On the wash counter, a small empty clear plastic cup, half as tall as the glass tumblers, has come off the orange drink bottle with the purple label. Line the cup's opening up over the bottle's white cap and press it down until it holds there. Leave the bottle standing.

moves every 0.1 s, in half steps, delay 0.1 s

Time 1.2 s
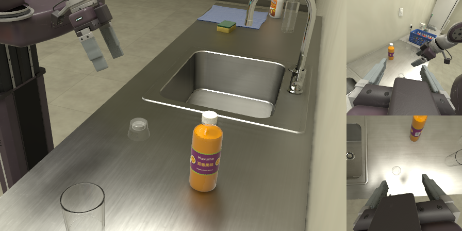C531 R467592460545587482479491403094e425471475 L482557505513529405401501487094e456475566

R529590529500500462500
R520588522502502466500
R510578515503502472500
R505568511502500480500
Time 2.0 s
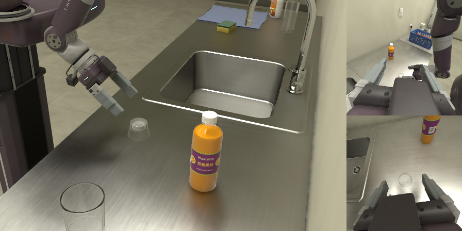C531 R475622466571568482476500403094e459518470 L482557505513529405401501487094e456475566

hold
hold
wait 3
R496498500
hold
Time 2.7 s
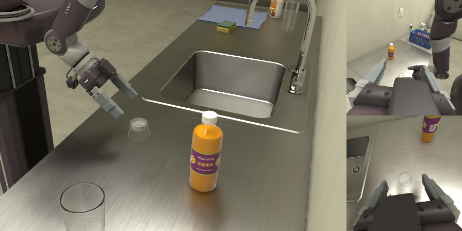C531 R474623466571568482476500403094e459520470 L482557505513529405401501487094e457475566

R498498502
hold
hold
R510512499
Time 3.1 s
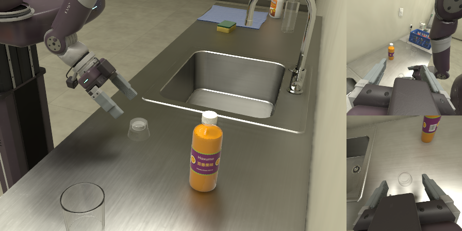C531 R474623466571568482476500403094e459520470 L482557505513529405401501487094e457475566

R523526496
R531538495
R535542496500498500500
R533540495
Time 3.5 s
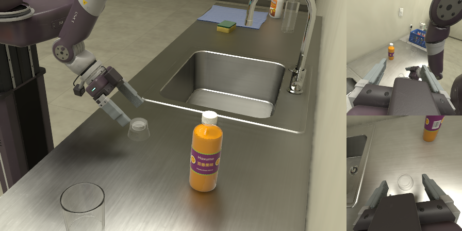C531 R479628465571568482476500403094e461524470 L482557505513529405401501487094e456475566

R527534495
R519526496
R512518497
R506508501
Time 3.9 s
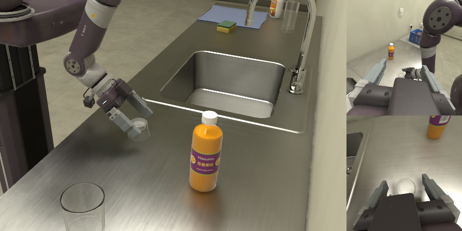C531 R485636464571568483477500403094e463531469 L483557505513529405401501487094e456475566

hold
hold
hold
R498500500500500500460
R498500500500500500460
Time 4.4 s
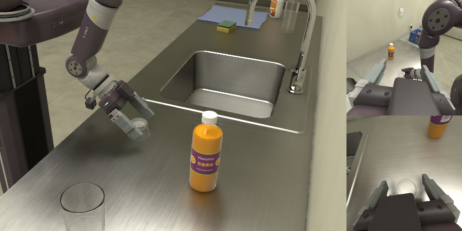C531 R486637464571568483477500403094e464532470 L482557505513529405401501487094e457475566

R498498500500500500460
R498498502500500500488
R498498502
hold
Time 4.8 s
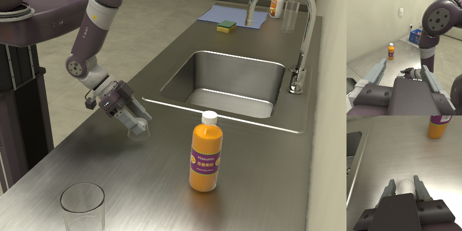C531 R486637464571569483477500403050e464532470 L482557505513529405401501487094e457475566

hold
R498498500500500500495
hold
hold
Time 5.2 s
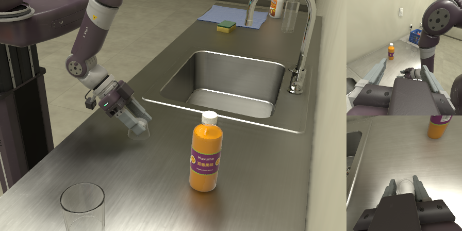C531 R486637464571569483477500403047e464532470 L482557505513529405401501487094e457475566

R498480500
R498458500
R500436498
R503422494
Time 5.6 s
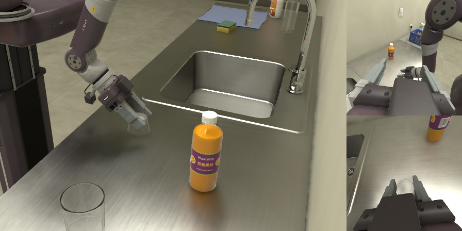C531 R486631464570569483477500403046e463527470 L483557505513529405401501487094e457475566

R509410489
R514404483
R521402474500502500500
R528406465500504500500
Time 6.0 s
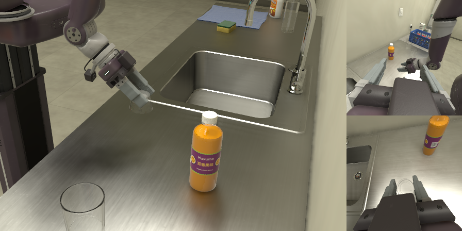C531 R488612461571569483477500403045e456507469 L482557505513528405401501487094e457475566

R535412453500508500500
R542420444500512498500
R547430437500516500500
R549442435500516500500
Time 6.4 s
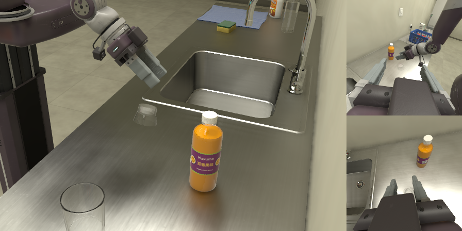C531 R495597453570569480472500404043e445489468 L482557505513528405401501487094e457475566

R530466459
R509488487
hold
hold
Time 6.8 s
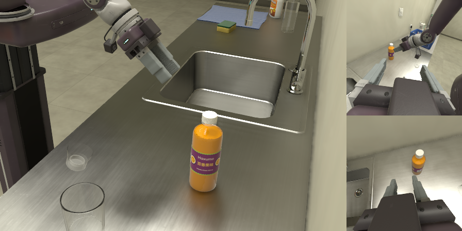C531 R502589444568569475465500406043e441484467 L483557505513529405401501487094e457475566

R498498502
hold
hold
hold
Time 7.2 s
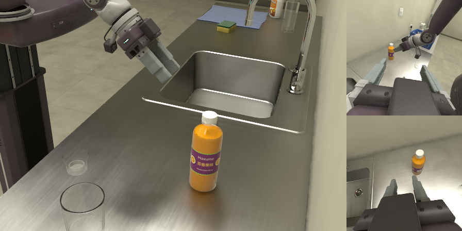C531 R502589444568569475465500406043e441484467 L482557505513529405401501487094e457475566

hold
hold
R478504496500504500540
R459512490500508500540
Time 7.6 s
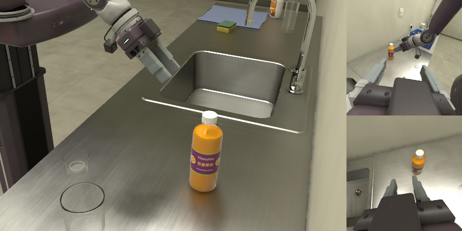C531 R502589444568569475465500406043e441484467 L482557505513529405401501487094e457475566

R438518481500512500540
R422526478500514502513
R410532475502518502500
R404538472502522502500
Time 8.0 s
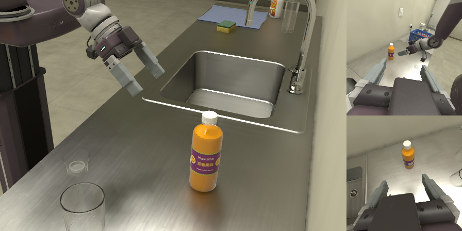C531 R488594440565569469456500410094e440486464 L482557505513529405401501487094e457475566

R402542472500526502500
R402544472500526502500
R404548472500528504500
R408554474500528504500
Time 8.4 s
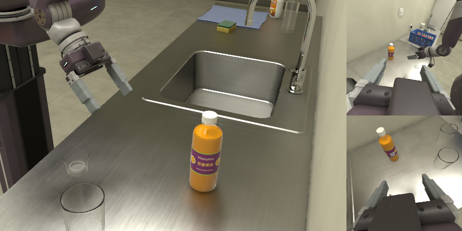C531 R468603433558571459441501419094e438493455 L482557505513529405401501487094e457475566

R418556477500526502500
R432556481500524502500
R447554486500520502500
R463550490500514502500
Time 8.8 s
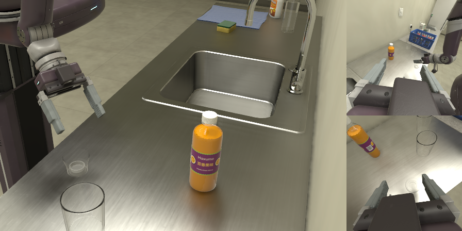C531 R452615429548572450428500431094e437506444 L482557505513529405401501487094e456475566

R478542496
R488530499500504500500
R494518501
R496506502
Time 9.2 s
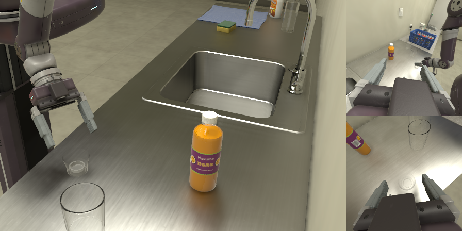C531 R448623427546572447424500435094e437517439 L482557505513529405401501487094e456475566

R498500502
hold
hold
R500512496498500500500
R503526490494502497500
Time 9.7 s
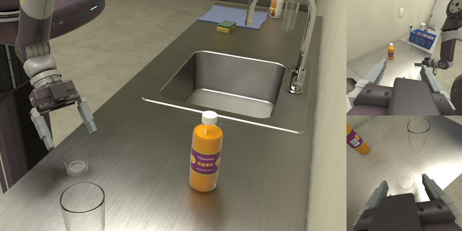C531 R448624427546572447424500435094e437519439 L482557505513529405401501487094e457475566

R507536487493502493500
R510538485491502491500
R508536485491502493500
R505532488492502495500
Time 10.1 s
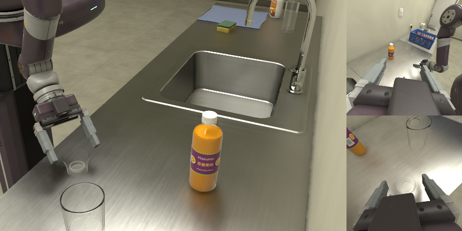C531 R450632424548566443423500436094e439529437 L482557505513529405401501487094e456475566

R505524492
R502516496
R502506498
hold
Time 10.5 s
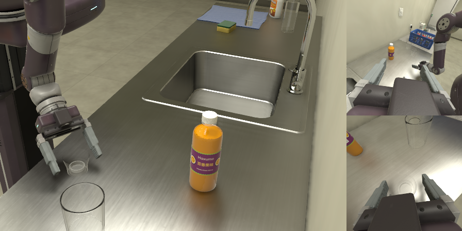C531 R451637422549564441423500436094e439537437 L482557505513529405401501487094e456475566

hold
R498500502
hold
R498498502500500500461
hold
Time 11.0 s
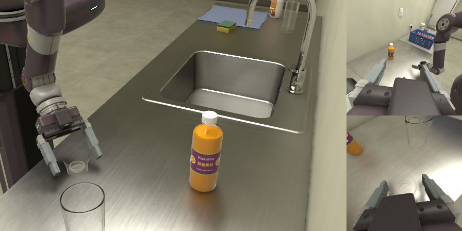C531 R451638422549564441423500436094e439537436 L482557505513529405401501487094e457475566

hold
hold
hold
R500500502500500500496
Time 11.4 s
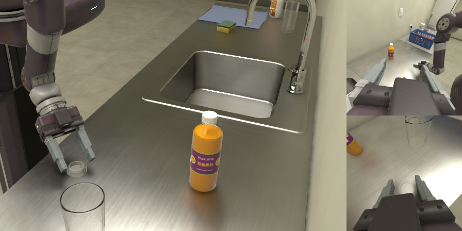C531 R451637422549564441423500436057e439537436 L482557505513529405401501487094e457475566

hold
hold
R504486500511498509500
R508472501524496519500
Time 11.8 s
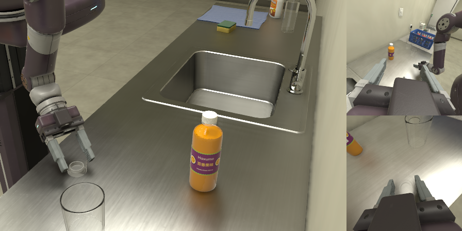C531 R451637422549564441423500436056e439537436 L482557505513529405401501487094e457475566

R518464504535494530500
R525466509544492539500
R535470514550490545500
R540478518553488550500
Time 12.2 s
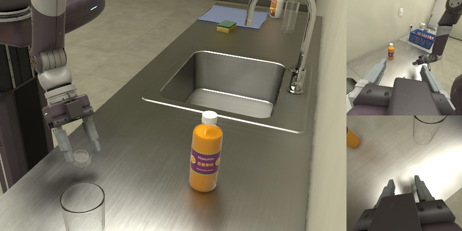C531 R455631423532588464426500432055e441515438 L482557505513528405401501487094e457475566

R544488519555486552500
R542496518555486552500
R538506518549488551500
R534514518543488549500
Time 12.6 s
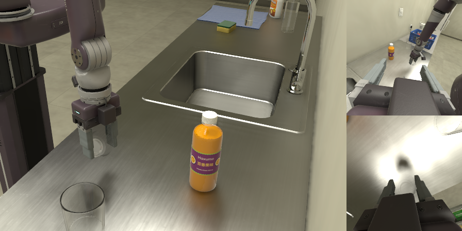C531 R464630426498600502433500426055e447506441 L482557505513529405401501487094e456475566

R527524515536490542500
R517530514531494533500
R507530509520498522500
R501528506511498513500
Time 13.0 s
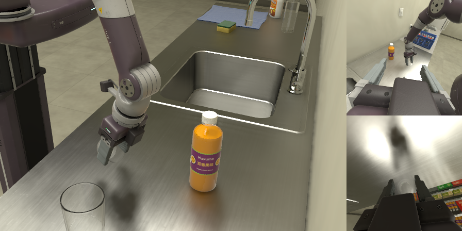C531 R469635429470593523438500422055e457522438 L483557505513529405401501487094e456475566

R500518504
R500508502502500502500
R500500502500500500500
hold
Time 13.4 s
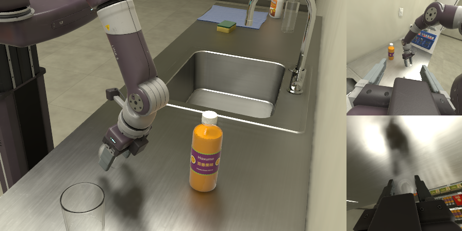C531 R470639429464589528438500421055e459530437 L482557505513529405401501487094e456475566

R500498502
hold
R498498502500500500539
R498498502
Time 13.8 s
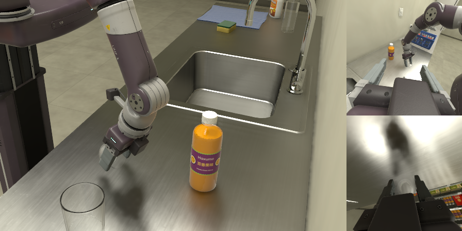C531 R470639429464589528438500421055e459531437 L482557505513529405401501487094e456475566

hold
hold
hold
hold
